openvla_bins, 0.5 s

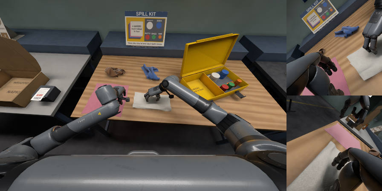R 70 32 744, -2 58 82, -100 -5 1, 57, tips 17 10 124, 27 84 125, 6 84 124, -13 41 67. L -139 20 632, 0 57 82, -5 82 -57, 50, tips 17 -14 124, 27 -80 125, 6 -80 124, -13 -41 66. Base. Head 0 55. Camera 661, 0 -57 -82

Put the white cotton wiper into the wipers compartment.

128 135 138 128 128 128 153 128 128 128 128 128 128 128 128 128 128 128 128 128 128 128 128 128 128 132 128 128 128 128 128 128 128 128 128 128 128 128 128 128 128 128 128
